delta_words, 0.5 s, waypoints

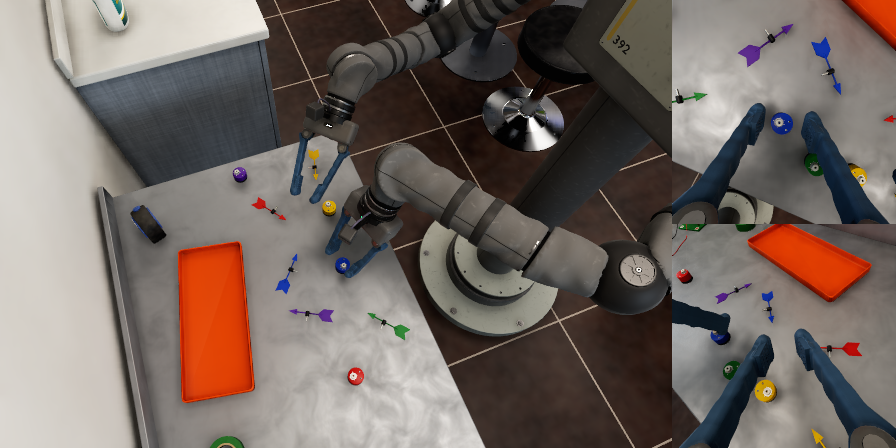R -50 790 450, -35 59 -72, -91 -3 42, 26. L 25 824 321, -35 91 -23, -64 -5 77, 44. Camera 884, 1 90 43, 100 -1 0

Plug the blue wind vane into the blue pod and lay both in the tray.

R left 25 down 42 near 108 tipaway 6 ccw 5 tipright 4 L left 5 down 10 tipnear 2 ccw 2 tipright 1
